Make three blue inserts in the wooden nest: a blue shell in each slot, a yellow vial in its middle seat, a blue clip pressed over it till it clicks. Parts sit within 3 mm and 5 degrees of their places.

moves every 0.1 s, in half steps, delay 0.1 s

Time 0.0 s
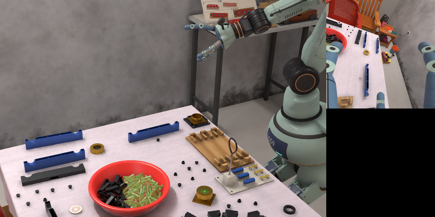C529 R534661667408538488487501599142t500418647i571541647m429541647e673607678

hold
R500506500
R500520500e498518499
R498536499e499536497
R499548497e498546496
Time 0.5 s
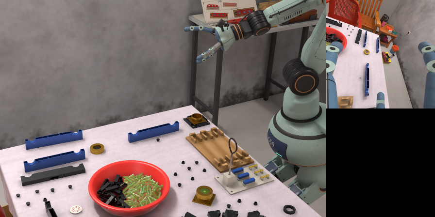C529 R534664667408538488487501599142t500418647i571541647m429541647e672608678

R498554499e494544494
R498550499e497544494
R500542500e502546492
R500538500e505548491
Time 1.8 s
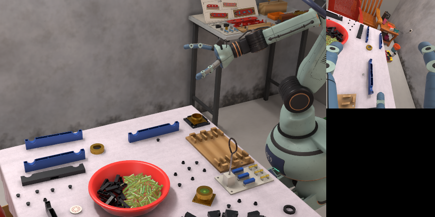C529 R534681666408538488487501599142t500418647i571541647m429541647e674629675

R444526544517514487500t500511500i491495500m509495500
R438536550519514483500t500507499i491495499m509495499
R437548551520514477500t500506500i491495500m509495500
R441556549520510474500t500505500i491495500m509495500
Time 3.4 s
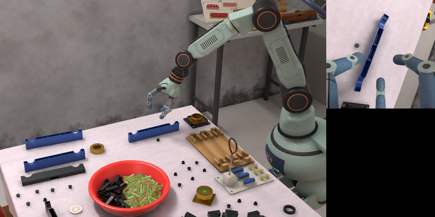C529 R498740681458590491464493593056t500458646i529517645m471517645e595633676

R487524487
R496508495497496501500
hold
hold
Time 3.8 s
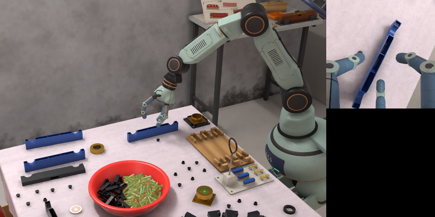C529 R495746678462591482456500590066t500459647i535520646m465520646e587637677

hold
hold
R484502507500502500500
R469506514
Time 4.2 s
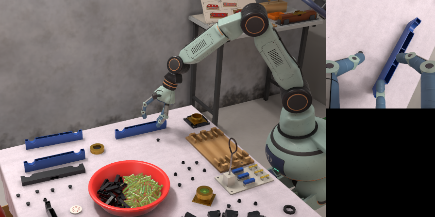C529 R495746678462591481456500590066t500459647i535520646m465520646e587637677

R456510520500504500500
R450510522500504500500
R454508519500504500500
R466506515
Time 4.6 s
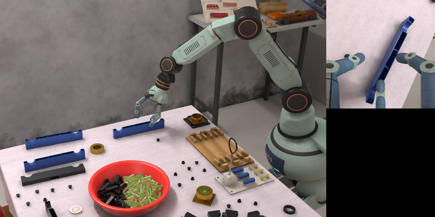C529 R486748682462591482458500591066t500459647i535520646m465520646e581641679

R481504509
R494502503
hold
hold
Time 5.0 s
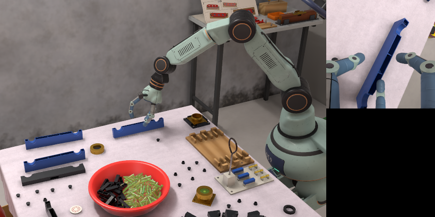C529 R481748684462591483459500591066t500459647i535520646m465520646e577644680

R501514498500502500500t500512500i490494500m510494500
R499530497
R498538499t500512500i490494500m510494500
R499542497500500500500t500512500i490494500m508493501
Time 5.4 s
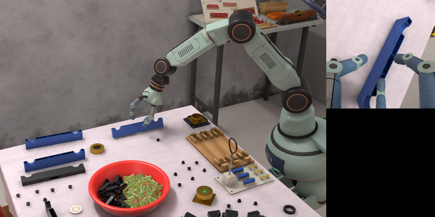C529 R482751684461591483460500592049t500467647i529517647m474517646e576645680

R500538496t500512500i490494500m493500502
R501522498t500511500i490494500
R500510500t500503499i496498499m505497499
Rt500504498i494497497m513492497
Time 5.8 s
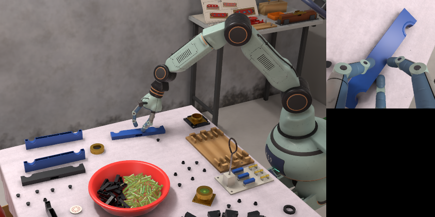C529 R482757683461591483460500592030t500481647i518510647m475515647e574647681

R499508502t500505497i493496496m516490496
Ri494497497
Rt500504499
Ri498499499m505495498
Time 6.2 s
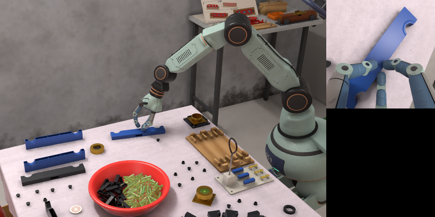C529 R482758683461591483460500592013t500486644i511506643m487509645e573648681

R501498498
R506478497501494498500t500501500
R519452495504486498500t500500501i501500501m501499500
R545436487508470495500i500500501
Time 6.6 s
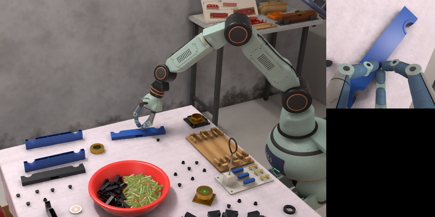C529 R482756683462591483458500591007t500488644i509506643m491506643e574647681

R570434479510454492500t500501500i499499500m501500500
R591444472508446491500t500497501i504502502m496502502
R603456467508444491500t500501500i500500501m501499500
R614468465508440491500t500498501i503502502m497501502
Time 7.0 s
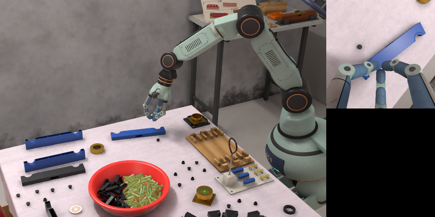C529 R496743679472593478433497575007t500488644i510506643m491506644e586638678

R617480462505440491500t500502499i497499499m502498499
R621490460501440491500t500504499i494497498m505497498
R621496460498440492500i494497497
R590500469497456494500t500496502i504502502m496503502
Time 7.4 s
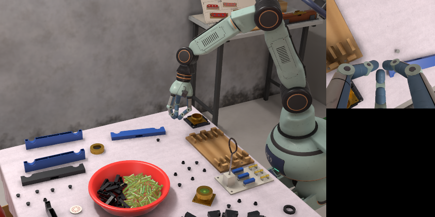C529 R521738671487595473408498539006t500488644i510506644m491505644e601630675

R540500487498480496500m494504504
Ri506503503m494504503
Rt500498501
R497500501t500494500i505503501m494503500
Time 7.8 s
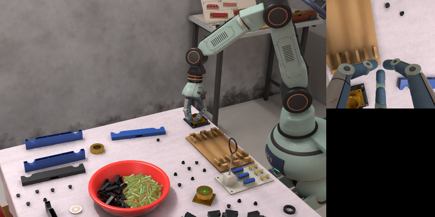C529 R533738667495595470402501520013t500485646i512507646m488507646e606627674

R483500506496508495500t500483500i515509500m485509500
R460500513492520490500t500479500i519511500m481511500
R433502523485530482500
R414502528482538475500
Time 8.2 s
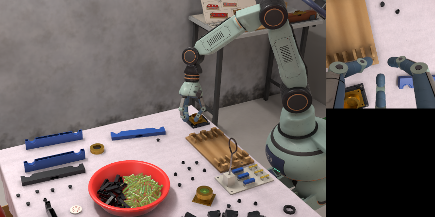C529 R529738668496594467404505527041t500470646i524514646m476514646e602629675

R402504533480544472500t500497500
R401508535479544469500
R399512534481544466500
R402518533482544464500
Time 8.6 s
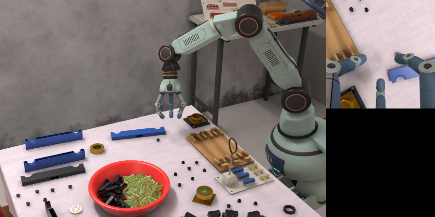C529 R509738674504589454420530552060t500462646i533519646m467519646e581641683

R406524530482544464500
R411530529482542464500
R419538527485538463500
R429546523487536462500
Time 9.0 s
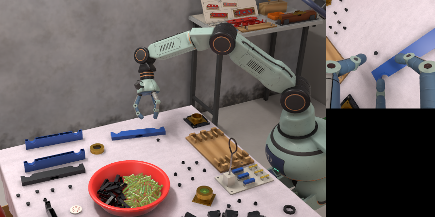C529 R489743681511580441452557567060t500462646i533519646m467519646e560665694

R446546517490528469500
R466540510492520479500
R484524504494512490500
R493508500498504496500
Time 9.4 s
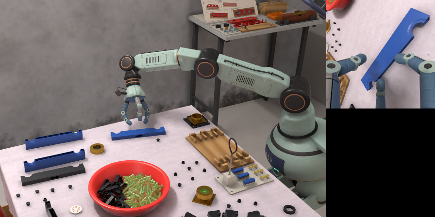C529 R477752685516572432482570569060t500462646i533519646m467519646e549694702

R498500499
hold
R500500500
R499514497
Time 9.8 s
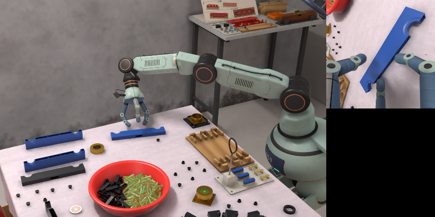C529 R476753685517571431484571569060t500462646i533519646m467519646e549698703

R499528495501502503500
R500528493
R502518489
R503512488
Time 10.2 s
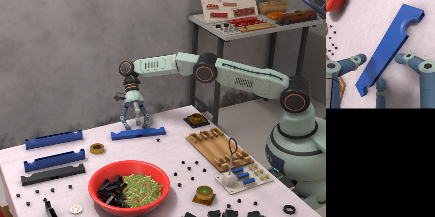C529 R476757684515571431484571569060t500462646i533519646m467519646e549697702

R503504488
R503498490
R501498494
R499494497
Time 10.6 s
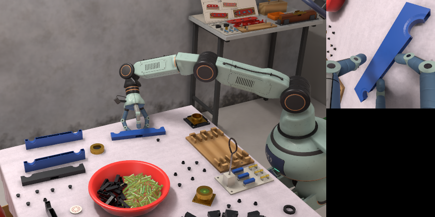C529 R477758681515571431484571569060t500462646i533519646m467519646e549695701

R499490497
R500486496
R502482492
R504480489
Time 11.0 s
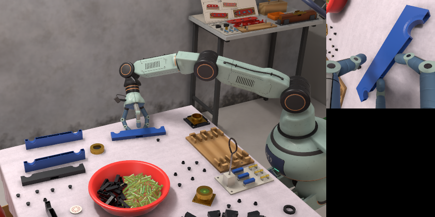C529 R477757680515571431484570569060t500462646i533519646m467519646e549693700

R504482486
R503484483
R504484481
R505488480
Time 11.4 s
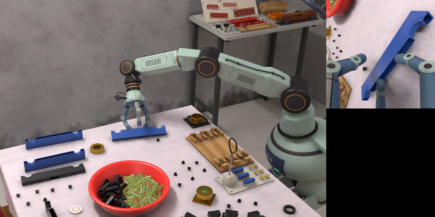C529 R478753677515571431484570569060t500462646i533519646m467519646e550688698

R504488477
R504492477
R506496478
R505498480
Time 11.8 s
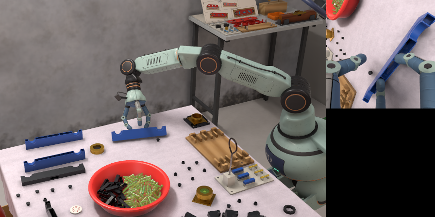C529 R479750673515571431484570569060t500462646i533519646m467519646e551684695

R504500481
R501498487
R502494492
R502486497
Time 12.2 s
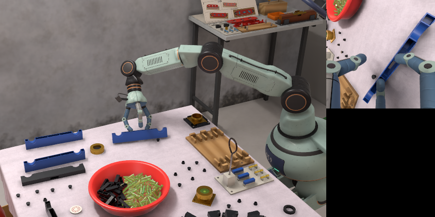C529 R479750669515571431484570569060t500462646i533519646m467519646e552681693

R501480498
R500470500
R500462500
R500472500
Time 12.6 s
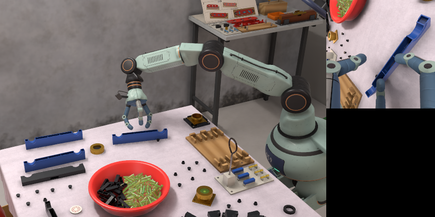C529 R480746668515571431484570569060t500462646i533519646m467519646e553679693

R500490500
hold
hold
R501488498504500505500t500497500i503502500m497502500
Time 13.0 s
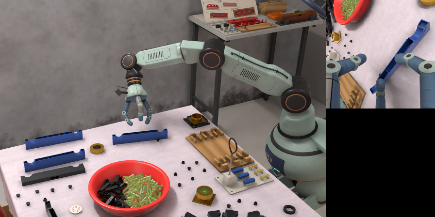C529 R480742668515571431484570569060t500462646i533519646m467519646e553678693

R504478498511502509500
R506484497522506518500
R508500495531508525500
R508510495537508531500
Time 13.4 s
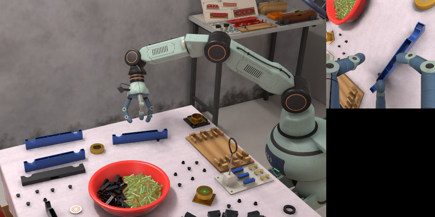C529 R480740668506579440480560577066t500459646i535521646m465521646e557669690

R505512496539510532500
R505512496541510533500
R505514496541510533500
R505514496539510532500
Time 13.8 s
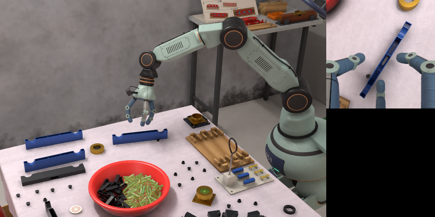C529 R481743668481592465475530592066t500459646i536521646m465521646e570651681

R502512497534508529500
R502510497525506524500
R501508498518504517500
R500504500511502509500
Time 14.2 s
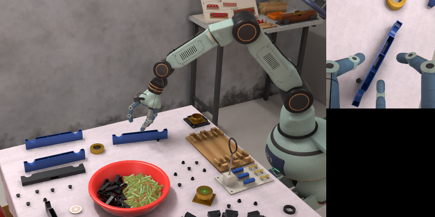C529 R481745668462591487476504597066t500459646i536521646m465521646e579643674

hold
hold
R499518502502502501500t500506500i495497500m505497500
R499538502t500512500i490494500m510494500
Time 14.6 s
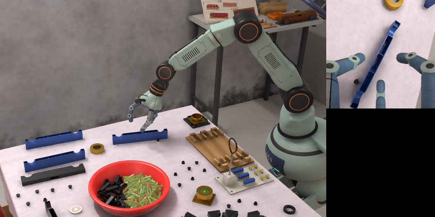C529 R481746668459591490477500597066t500459646i536521646m465521646e580642673

R499548502t500512500
R499546502t500512500i490494500m510494500
R500538500t500512500i490494500m510494500
R500526500t500512500i490494500m510494500
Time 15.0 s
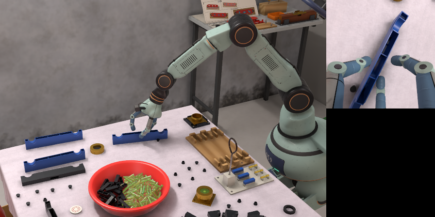C529 R481756668459591491478500597040t500474647i525514646m475514646e576645673

R500514500t500505500i490494500m510494500
Rt500502500i496498500m504498500
Rt500499500i495497500m498500500
Rt500505498i497498498m502498498
Rt500509496i494495496m507495496
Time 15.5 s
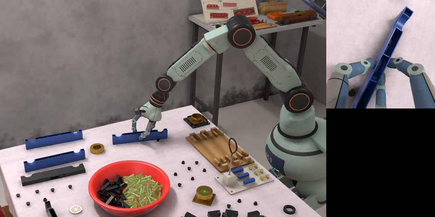C529 R481758668459591491478500597024t500480647i516510647m483511647e574647673

Rt500510496i494495496m509494496
R501496498i494494496m508494496
R507478500501496498500i495494497m505494497
R517456498504488498500t500508497
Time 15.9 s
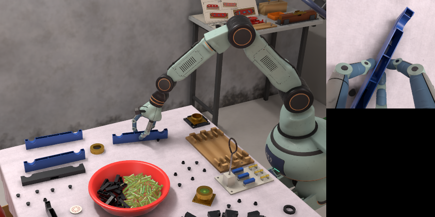C529 R481758668459591491477500597019t500481646i514510646m487510645e575647673

R537444496506472494500i496494497m503494498
R558438492508456491500
R576446489509448489500i494495497m506495497
R586456488509446489500
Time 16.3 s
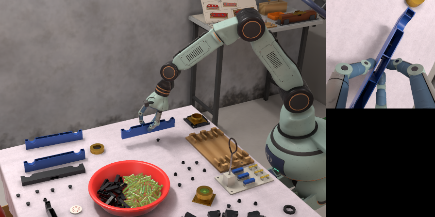C529 R491746667466593486455497589019t500481647i514510645m486509645e583640673

R594468486507444488500
R597476485504442489500
R604484485503440490500
R604490485501442491500
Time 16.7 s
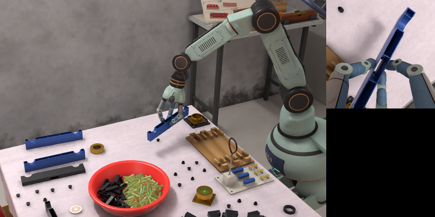C529 R512739664480596479422497562017t500481647i512510645m488510645e596632673

R607496484498442492500
R609500485497442494500
R609504485494442494500
R606508486491442495500
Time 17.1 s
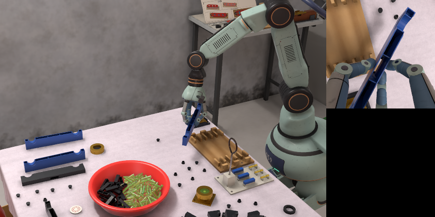C529 R535738660494596473403501524017t500481647i512510645m488510645e608627673

R603514486489442496500
R601520485488442497500
R592526485488446497500
R582532488487450499500
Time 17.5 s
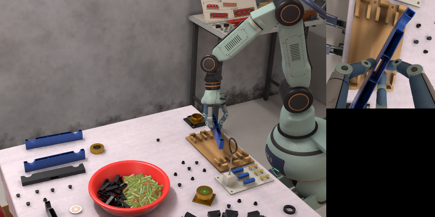C529 R558742657509594466402502481017t500481647i512510645m488510645e616625673

R563534491488460500500
R542528495491474499500
R521516496494486499500
hold
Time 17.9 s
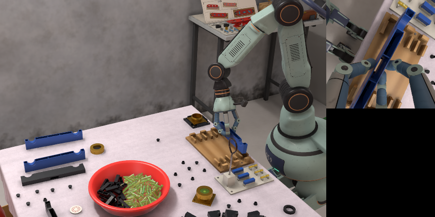C529 R570748655518591462410499457017t500481647i512510645m488510645e615625673

hold
hold
R499506502503498495500
R498514503508494491500
R499516502508494491500
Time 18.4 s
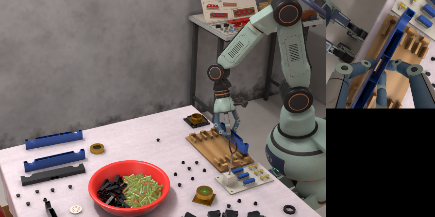C529 R570749655520590462411501455017t500481647i512510645m488510645e613625673

R500516500504498493500
R502516501
R499518502
R500520500
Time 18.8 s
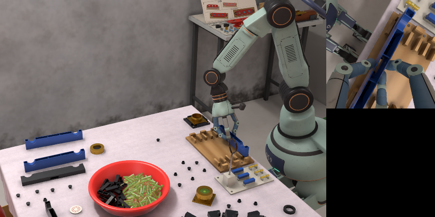C529 R570752656526591466412507453017t500481647i512510645m488510645e608627673

R500522500
R499514502
hold
hold
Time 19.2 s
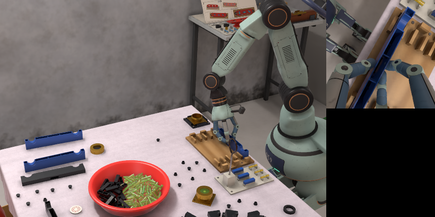C529 R570756656526590466412507453016t500481647i511509645m489510644e604628673

R500502500t500506498i498496499m502496499
Rt500502499i499499499m501499499
R500500500t500499500i501501500m499501500
Rt500497500i503502500m497502500
Rt500495500i505502500m495502500
Rt500485499i516507501m484507501
Rt500488500i515506502m485506502
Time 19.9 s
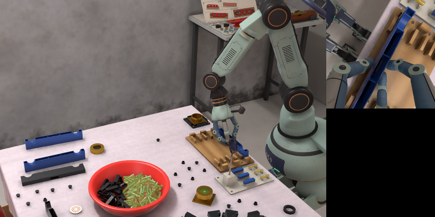C529 R570756656525591466412507453025t500477647i515512645m486512645e604628673

Rt500492500m488504502
hold
Ri502500500
R500498500m498500500
R500484500m498500500
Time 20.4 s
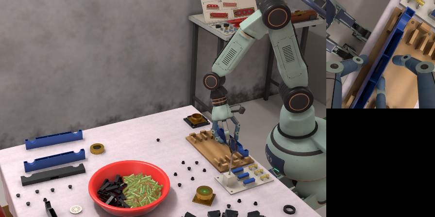C529 R570756656525591466412507453050t500466647i528517647m473517646e605628673

R500466500
R500452500500498500500
R500444500
R500448500
